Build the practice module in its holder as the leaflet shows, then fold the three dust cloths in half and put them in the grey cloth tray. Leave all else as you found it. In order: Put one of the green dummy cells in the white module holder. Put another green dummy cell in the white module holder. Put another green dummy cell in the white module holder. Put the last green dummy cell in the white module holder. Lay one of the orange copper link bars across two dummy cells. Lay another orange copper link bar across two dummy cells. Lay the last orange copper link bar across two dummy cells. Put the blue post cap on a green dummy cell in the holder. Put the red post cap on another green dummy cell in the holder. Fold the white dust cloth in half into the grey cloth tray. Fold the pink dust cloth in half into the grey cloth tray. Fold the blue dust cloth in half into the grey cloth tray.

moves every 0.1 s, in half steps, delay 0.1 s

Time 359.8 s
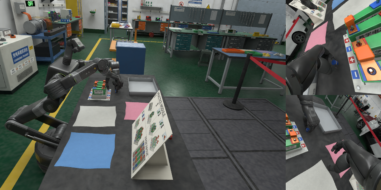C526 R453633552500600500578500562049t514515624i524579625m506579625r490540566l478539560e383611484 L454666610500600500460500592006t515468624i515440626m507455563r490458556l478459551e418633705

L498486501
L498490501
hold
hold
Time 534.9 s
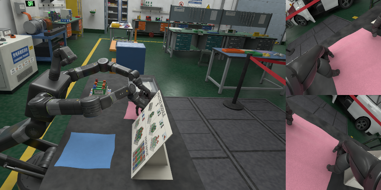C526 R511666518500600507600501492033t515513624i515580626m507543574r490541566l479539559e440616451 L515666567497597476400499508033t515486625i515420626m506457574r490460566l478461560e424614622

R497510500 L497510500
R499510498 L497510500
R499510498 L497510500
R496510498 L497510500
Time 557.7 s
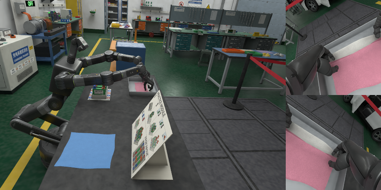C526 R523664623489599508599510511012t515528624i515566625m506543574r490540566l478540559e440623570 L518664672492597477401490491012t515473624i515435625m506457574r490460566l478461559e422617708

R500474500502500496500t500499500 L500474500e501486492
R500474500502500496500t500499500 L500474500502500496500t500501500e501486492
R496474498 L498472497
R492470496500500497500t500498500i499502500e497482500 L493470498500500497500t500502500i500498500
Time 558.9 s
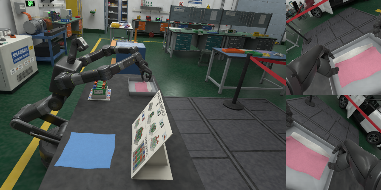C526 R515638622497600509599502511022t515521624i515573625m506543574r490540566l479539559e437610563 L511638671500597478401498490022t515479624i515427625m506457574r490460566l478461559e416604712

R419474477503502500500 L420472478503500500500
R415482475504500502500t501498500i500502500 L417482478503500500500t500502500i500498500
R416486476504500502500 L419486479
R418486475504500502500t500498500i500502500 L419486479503502500500t500502500i500498500
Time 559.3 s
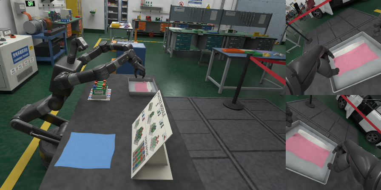C526 R501633618497599511599501510025t515519624i515575625m506543574r490540566l479539559e433605548 L496633667500598479401498490026t515481624i515425625m506457574r490460566l478461559e407596719

R416486476504500502500e476490443 L416484479e461478525
R415486475504500502500t500498500i500502500 L415486477t501503500i500498500e461478522
R416486476 L416486479501500502500e463478518
R416484476503500500500t500498500i500502500 L417486478i500498500
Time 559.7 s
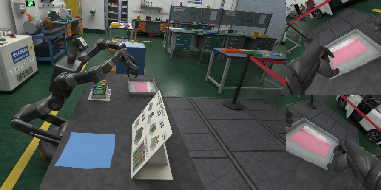C526 R485631613497599514599501510028t515517624i515577625m506543574r490540566l479539559e429603536 L480631663501598480400499491029t515483624i515423625m506457574r490460566l478461559e399592725

R416486476504500502500 L417486478503500500500
R419486477t500498500i500502500 L417486478503502500500t500502500i500498500
R423488479 L421486480e481498515
R430488481501500502500t500498500 L431488482e488506514
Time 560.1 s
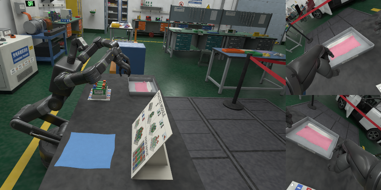C526 R470629609497599516600501510031t515515624i515579625m506543574r490540566l479539559e423602526 L465629659501598482400499491032t515485624i515421625m506457574r490460566l478461559e392589729

R439490484i500501500 L442490487501500502500e499512511
R453492485503500500500 L453492488e503514508
R467494490 L465492491
R477494493501500502500 L475496494501500502500
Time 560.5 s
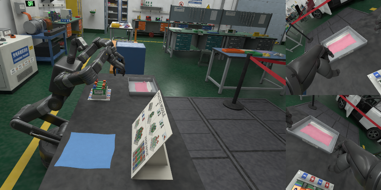C526 R459627606497598517600501510033t515514624i515580625m506543574r490540566l479539559e419601521 L454627657501598482400499491033t515486624i515420625m506457574r490460566l478461559e390591732

R485494497
hold
L497498500
hold
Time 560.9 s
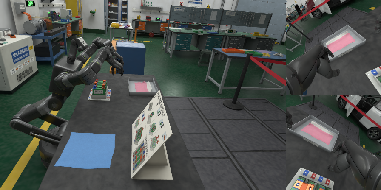C526 R457627605497598517600502510033t515514624i515580625m506543574r490540566l479539559e418601519 L452627656500598483400498491033t515486624i515420625m506457574r490460566l478461559e390591732

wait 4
R500498503
hold
hold
hold
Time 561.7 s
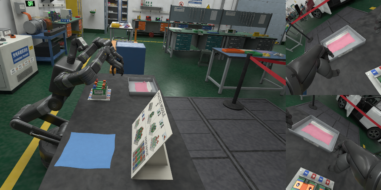C526 R457627606497598517600502510033t515514624i515580625m506543574r490540566l479539559e418601520 L452627656500599483400498491033t515486624i515420625m506457574r490460566l478461559e390591732

hold
B500497500
B499491500
B498485500
B496478499
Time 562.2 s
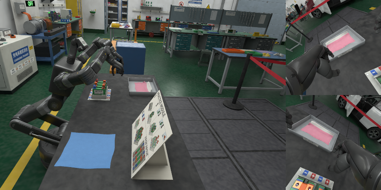C526 R457627604497598517600502510033t515514624i515580625m506543574r490540566l479539559e419601518 L452627655500598482400498491033t515486624i515420625m506457574r490460566l478461559e390591730

B495472498
B495466498
B495460499
B494455499
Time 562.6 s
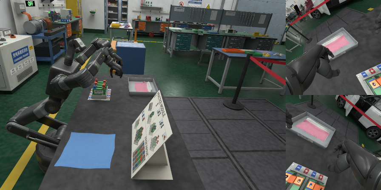C526 R456627591497598517600502509033t515514624i515580625m506543574r490540566l479539559e417601507 L451627641500598483400498491033t515486624i515420625m506457574r490460566l478461559e390591719

B492450498
B491445497
B491441498
B491437498
